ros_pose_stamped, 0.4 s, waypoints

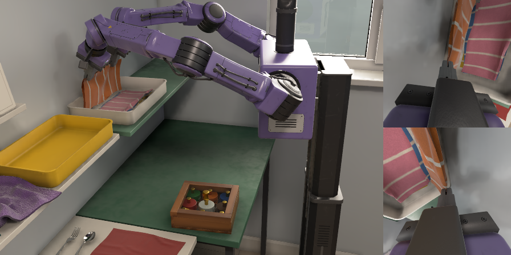R 662 -77 1267, 40 -42 -81, 85 -15 50, 2. L 692 93 1269, 41 -41 -81, -85 15 -50, 2. Base. Camera 145 1461 1709, 14 -90 -41, -99 -13 -3
right_pose: {position: {x: 0.6620, y: -0.0766, z: 1.2671}, orientation: {x: 0.756, y: 0.579, z: 0.035, w: 0.303}}
right_gripper: {position: 0.0019}
left_pose: {position: {x: 0.6925, y: 0.0929, z: 1.2692}, orientation: {x: -0.577, y: 0.757, z: -0.303, w: 0.039}}
left_gripper: {position: 0.0020}
base: {forward: 0.0000, left: 0.0000, turn_left: 0.000}

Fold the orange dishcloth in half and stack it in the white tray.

right_pose: {position: {x: 0.6343, y: -0.0716, z: 1.2469}, orientation: {x: 0.757, y: 0.579, z: 0.036, w: 0.303}}
right_gripper: {position: 0.0000}
left_pose: {position: {x: 0.6645, y: 0.0981, z: 1.2479}, orientation: {x: -0.578, y: 0.757, z: -0.304, w: 0.039}}
left_gripper: {position: 0.0000}
